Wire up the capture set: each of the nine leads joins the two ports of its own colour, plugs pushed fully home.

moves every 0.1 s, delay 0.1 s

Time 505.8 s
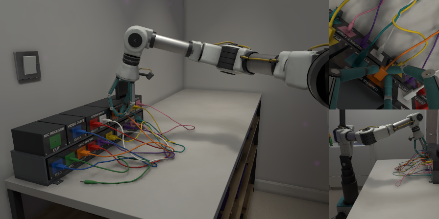C515 R456567493473595515473507404016t500481699i511506697m499511697e562518496

R506492495t500499499i502502500m498501499
R507488493m498501500
R508485486
R507487477t500500501i502501502m491495503
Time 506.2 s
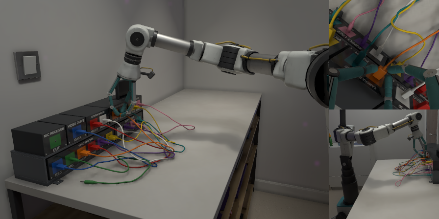C515 R458565492472595515474507404019t500480698i513508697m497512696e564517497

R509490462499497500500t500502501i500500502
R510493449499493499500t500503501
R512496439499489498500t500504501i497498501e494498497
R513497435499485496500t500505500i498499500
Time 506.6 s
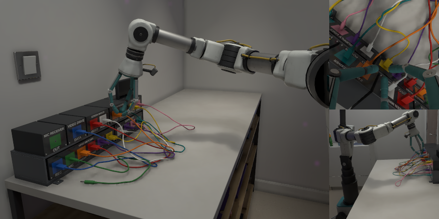C515 R461562479471595513478507403019t500482700i514508699m489507699e563516496

R513498433499482495500t500509497i489493496m511494496
R513499433499479495500t500502500i499500500m500500501
R513501434498478495500m498501501
R513502434498477495500i505503502
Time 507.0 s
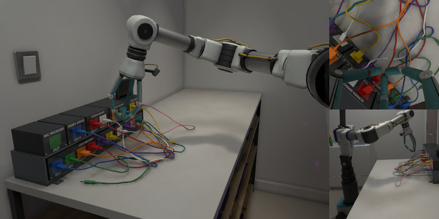C515 R465562456474596507499507400007t500488699i508505698m493505698e557515494

R513504434498478495500t500499500
R512507434498478495500
R512517438498479495500
R511528446499481496500
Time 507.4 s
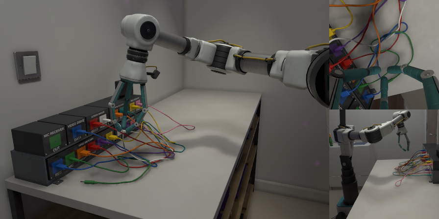C515 R470564434479598499526504403015t500486699i512507699m488507700e549517489

R508540461499484497500
R505548475499488498500e496523497
R503545488499493498500
R502536494
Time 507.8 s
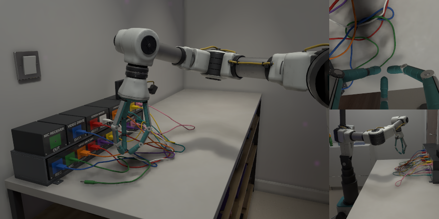C515 R472578421483598494543502410015t500486699i512507699m488507700e546524487

R501521497
hold
hold
hold
